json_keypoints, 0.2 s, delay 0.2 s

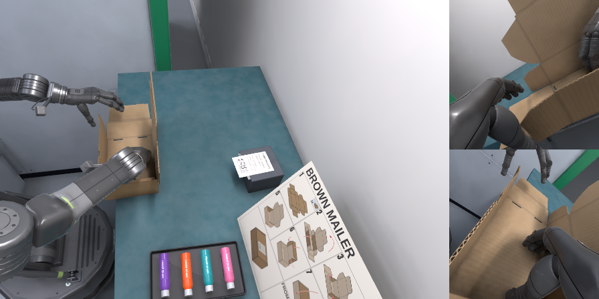R 456 -74 877, 1 1 -100, 9 100 1, 81, tips 15 -2 124, 21 95 126, 4 93 125, -13 95 122, -28 95 107. L 372 150 913, 47 -9 -88, -88 -8 -47, 96, tips 15 12 123, 21 -106 124, 4 -106 125, -13 -107 121, -28 -103 103. Base. Camera 550 -612 1671, 20 58 -79, 97 -21 9
{"right": {"points": [454.6, -75.3, 996.6, 450.9, -124.2, 876.1, 460.3, -24.1, 877.1], "thumb": [15.4, -1.6, 124.4], "index": [21.1, 94.7, 125.5], "middle": [4.5, 93.2, 125.0], "ring": [-12.8, 95.2, 122.1], "little": [-27.8, 95.5, 106.8]}, "left": {"points": [314.8, 160.8, 1017.9, 320.7, 145.1, 885.7, 422.8, 154.0, 940.0], "thumb": [15.2, 12.1, 123.0], "index": [21.3, -105.8, 123.8], "middle": [4.0, -106.4, 125.2], "ring": [-12.7, -107.4, 121.5], "little": [-27.6, -103.3, 102.8]}, "base": [0.0, 0.0, 0.000]}

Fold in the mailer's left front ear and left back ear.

{"right": {"points": [453.8, -75.8, 987.9, 449.5, -118.3, 868.0, 457.3, -33.8, 867.8], "thumb": [15.4, 4.4, 125.4], "index": [21.1, 91.2, 126.0], "middle": [4.5, 92.7, 125.5], "ring": [-12.8, 95.3, 122.1], "little": [-27.5, 94.9, 107.4]}, "left": {"points": [320.0, 160.0, 1016.5, 326.6, 144.4, 884.3, 428.3, 154.7, 939.0], "thumb": [15.6, 11.7, 123.4], "index": [21.3, -105.7, 123.8], "middle": [4.0, -105.8, 124.9], "ring": [-12.8, -107.2, 121.3], "little": [-28.1, -104.1, 101.9]}, "base": [0.2, 0.1, 0.000]}
